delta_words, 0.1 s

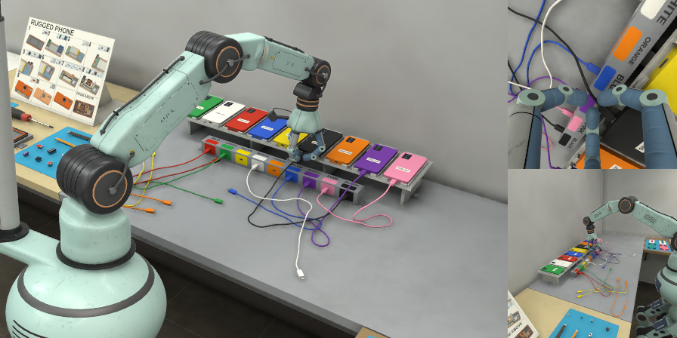R 123 935 1563, -11 98 -14, 56 18 81, 14, tips 0 -15 133, 13 8 133, -13 8 133. Base. Camera 1019, 0 53 85, 100 0 0

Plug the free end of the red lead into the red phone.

R left 1 down 6 away 1 tipnear 1 tipleft 1 close 1t500501500i499500500m501500500 B500500500
